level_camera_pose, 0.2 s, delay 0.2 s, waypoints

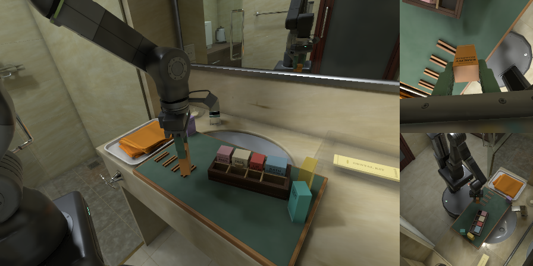R -77 314 438, -1 100 1, -8 1 -100, 34. Camera 463, -5 52 85, 100 10 0
R481579360499600501492501400034

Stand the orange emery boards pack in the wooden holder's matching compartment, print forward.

R510569355500600500560500420032
